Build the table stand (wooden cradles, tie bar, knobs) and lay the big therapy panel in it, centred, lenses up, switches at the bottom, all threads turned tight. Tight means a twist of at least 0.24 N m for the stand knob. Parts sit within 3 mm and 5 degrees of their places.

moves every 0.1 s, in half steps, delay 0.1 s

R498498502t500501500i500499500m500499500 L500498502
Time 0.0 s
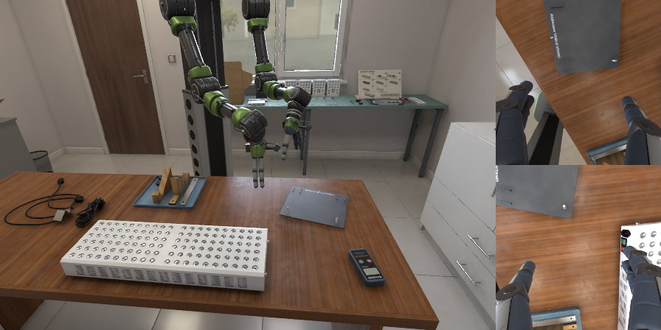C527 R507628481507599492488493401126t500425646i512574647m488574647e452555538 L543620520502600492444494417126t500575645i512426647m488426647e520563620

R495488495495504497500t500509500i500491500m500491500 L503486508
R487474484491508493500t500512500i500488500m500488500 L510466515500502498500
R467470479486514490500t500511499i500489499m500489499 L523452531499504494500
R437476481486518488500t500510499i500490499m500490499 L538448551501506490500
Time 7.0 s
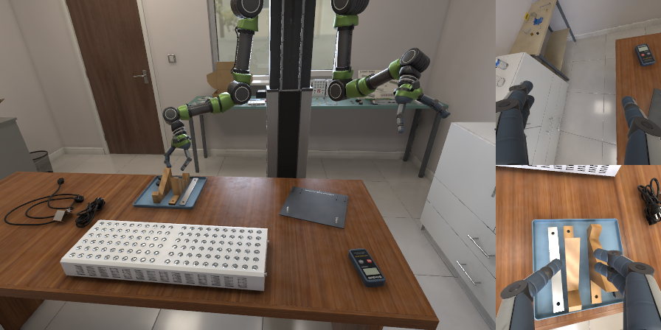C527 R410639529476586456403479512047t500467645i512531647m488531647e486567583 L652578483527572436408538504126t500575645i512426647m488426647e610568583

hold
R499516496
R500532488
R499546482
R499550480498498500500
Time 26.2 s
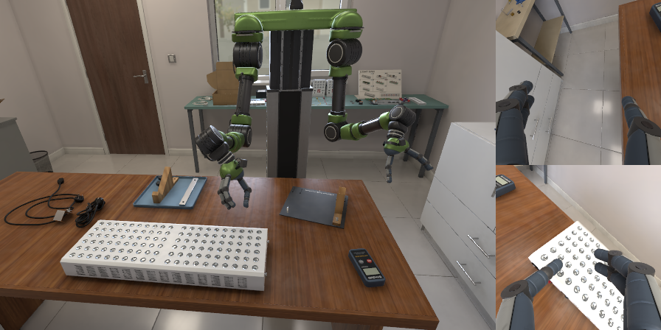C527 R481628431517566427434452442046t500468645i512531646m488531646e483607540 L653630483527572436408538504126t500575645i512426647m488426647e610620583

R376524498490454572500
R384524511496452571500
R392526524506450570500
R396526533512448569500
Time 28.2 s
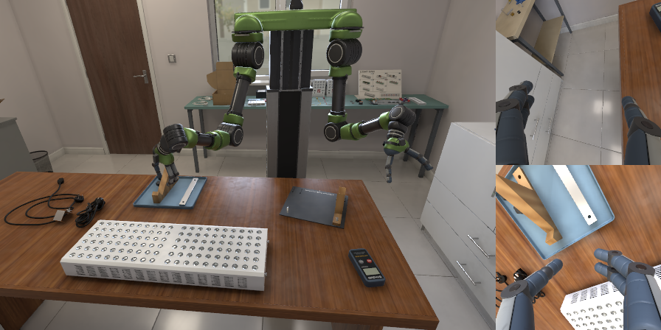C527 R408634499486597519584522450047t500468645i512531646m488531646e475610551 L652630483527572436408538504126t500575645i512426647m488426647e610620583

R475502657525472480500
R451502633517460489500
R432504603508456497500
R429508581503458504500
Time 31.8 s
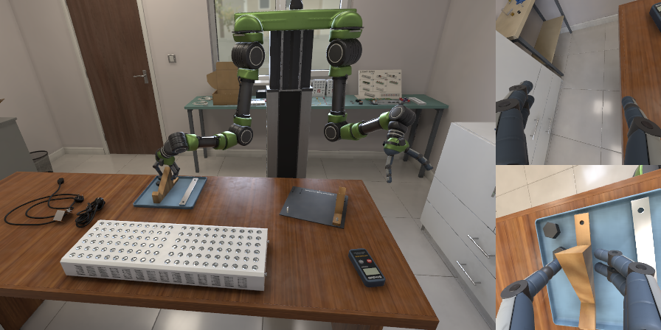C527 R394656540484595529597521484047t500468645i512531646m488531646e485619576 L652630483527572436408538504126t500575645i512426647m488426647e610620583

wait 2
Rt500504500i500495500m500495500
hold
Rt500504500i500495500
Rt500504500i500495500m500495500
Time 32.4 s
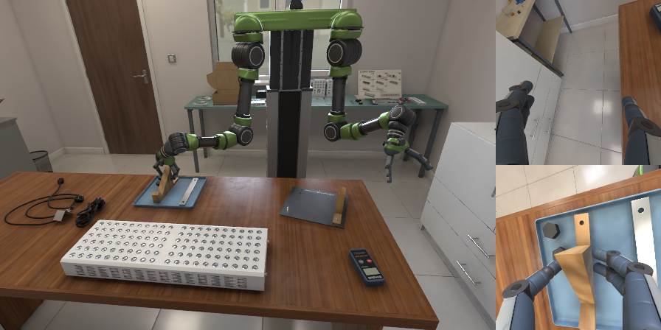C527 R394656540484595529597521484041t500470645i512528646m488528646e485619576 L652630483527572436408538504126t500575645i512426647m488426647e610620583

Rt500504500i500495500
Rt500504500i500495500m500496500
Rt500504500i500495500m500496500
Rt500504500i500495500m500495500
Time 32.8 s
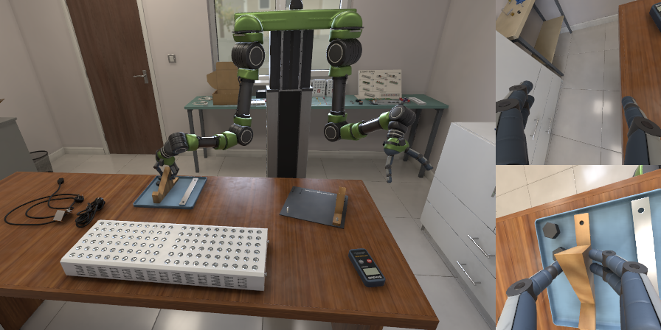C527 R394656540484595529597521484030t500475645i512522646m488523646e485619576 L652630483527572436408538504126t500575645i512426647m488426647e610620583

Rt500499500i500499500m500500501
Rt500511496i500492497m500492497
Rt500524490i500483493m500483493
Rt500532485i500476490m500476490
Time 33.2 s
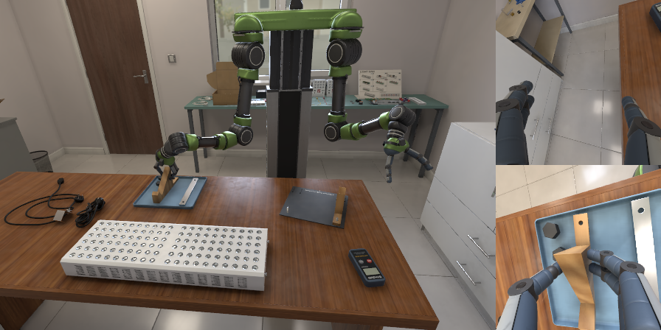C527 R394656540484595529597521484027t500477645i512520646m488521646e485619576 L652630483527572436408538504126t500575645i512426647m488426647e610620583

Rt500529486
Ri500475490m500475490
hold
hold
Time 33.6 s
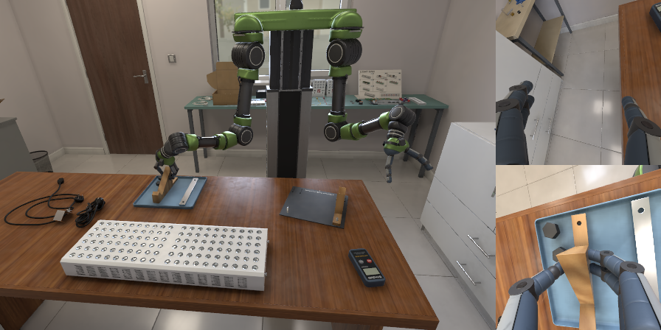C527 R394656540484595529597521484024t500479644i512520646m488521646e485619576 L652630483527572436408538504126t500575645i512426647m488426647e610620583

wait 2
R500492502
R500484502
R500468502
R500454502
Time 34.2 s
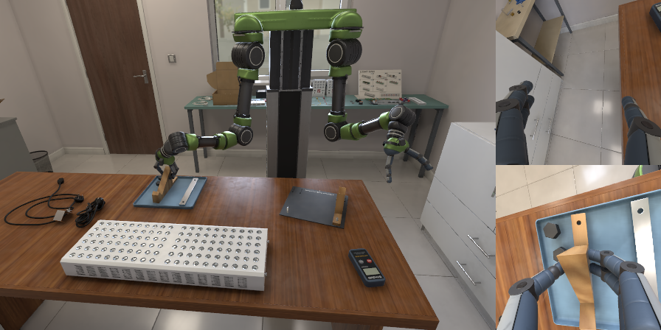C527 R394655540484595529597521484024t500480643i512520646m488521646e485619576 L652630483527572436408538504126t500575645i512426647m488426647e610620583

R502432500
R504404497500502500500
R512378484500510500500
R523362462500520500500
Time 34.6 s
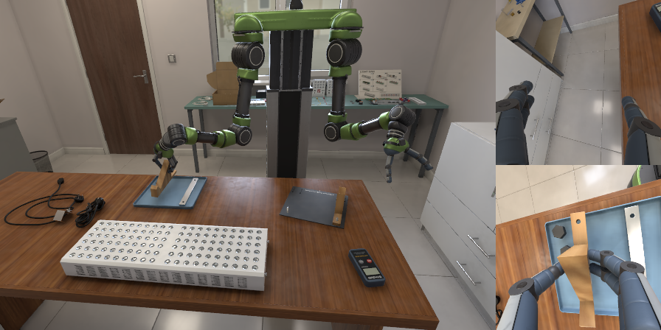C527 R395642539485594529596521483024t500480643i512520646m488521646e483618574 L652630483527572436408538504126t500575645i512426647m488426647e610620583

R534370430498532502500
R541394395497544505500
R529424366492548511500
R504450346487544522500
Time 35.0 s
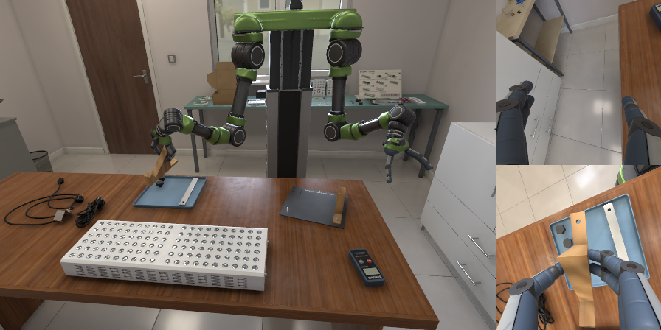C527 R400624525488595530590523464024t500480643i512520646m488521646e474613560 L652630483527572436408538504126t500575645i512426647m488426647e610620583

R482470335480536529500
R471484330474530530500t500526488i500474489m500474489
R473494328465526525500
R481504327457526521500
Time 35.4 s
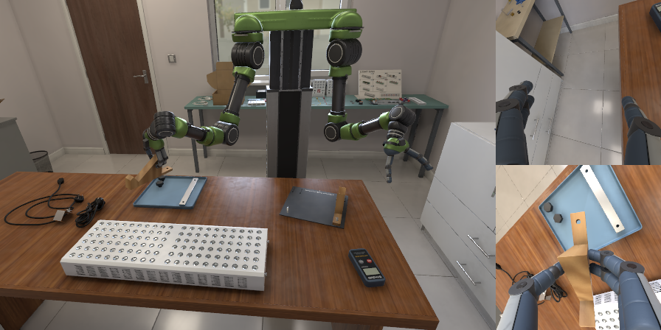C527 R397621502480595524579530447024t500480643i512520646m488521646e469607547 L652630483527572436408538504126t500575645i512426647m488426647e610620583

R495512327447526512500
R511520329438530505500
R530522334431532498500
R544522344426536491500
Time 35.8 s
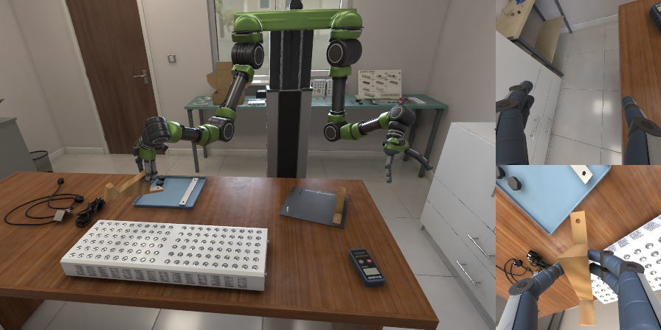C527 R396624474476597500568517429024t500480643i512520646m488521646e465597533 L652630483527572436408538504126t500575645i512426647m488426647e610620583

R558518358425540485500
R566512373426544478500
R572506386429546472500
R576500398433548467500
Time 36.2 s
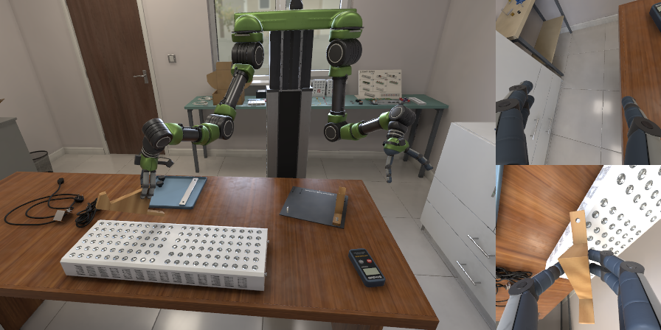C527 R405627450480592468551482416024t500480643i512520646m488521646e465592528 L652630483527572436408538504126t500575645i512426647m488426647e610620583

R577494408438550463500
R581490419441552458500
R583486429447554453500
R586482439452554448500
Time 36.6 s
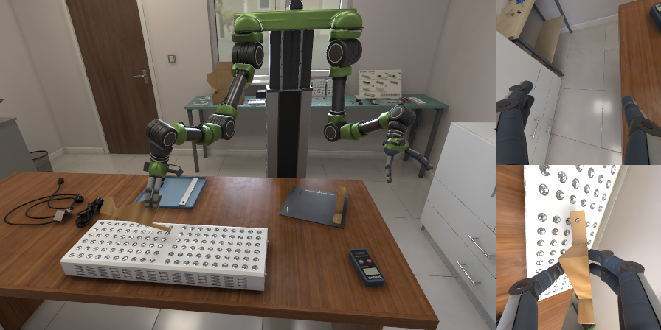C527 R417626434485581444520447418024t500480643i512520646m488521646e467592526 L652630483527572436408538504126t500575645i512426647m488426647e610620583

R588480449460554445500
R589478459465554440500
R592476468471554438500
R596476478476552433500
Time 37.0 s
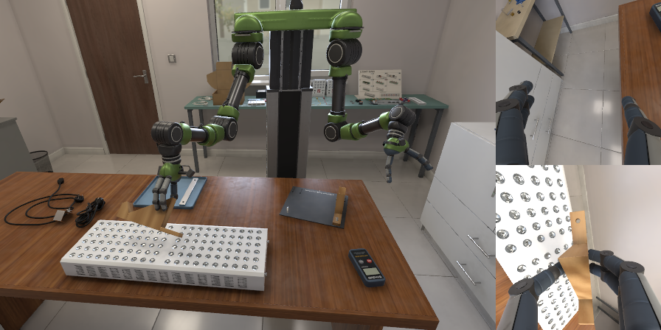C527 R431623426488571431478430432024t500480643i512520646m488521646e469594527 L652630483527572436408538504126t500575645i512426647m488426647e610620583

R599474487484550432500
R603474497490548429500
R608472508497546426500
R616474519503542425500
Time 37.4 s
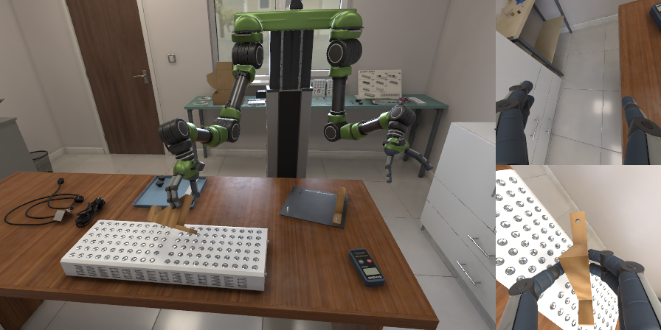C527 R447620423494569428436442450024t500480643i512520646m488521646e472597530 L652630483527572436408538504126t500575645i512426647m488426647e610620583

R624472534511538424500
R633472549517534425500
R639472569526532428500
R642476586531526435500
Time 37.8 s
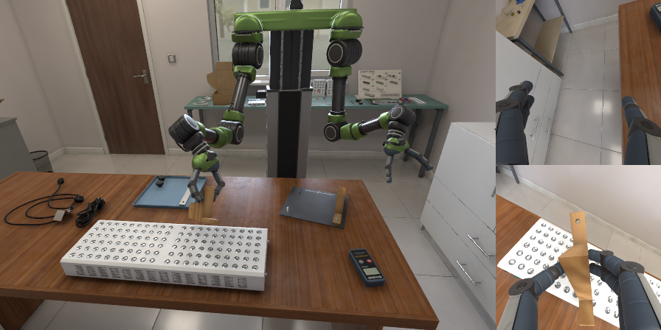C527 R466616428508573432409477465024t500480643i512520646m488521646e476601534 L652630483527572436408538504126t500575645i512426647m488426647e610620583

R643482604534522444500t500526489i500474488
R636490617536518456500
R630500629536518468500
R623508636537516478500
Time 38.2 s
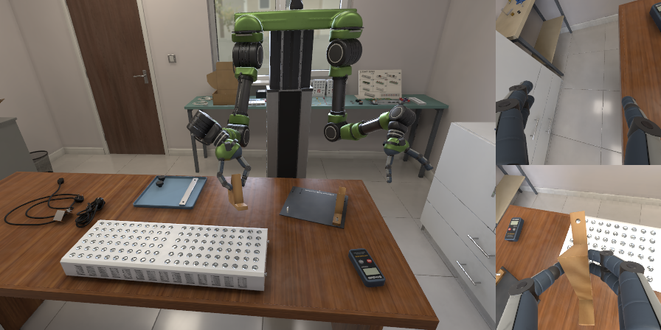C527 R491614447523581446403512477024t500479644i512520646m488521646e485610546 L653630483527572436408538504126t500575645i512426647m488426647e610620583

R616516641539518488500
R610524644538518498500
R604530646539522506500
R601536649540524514500
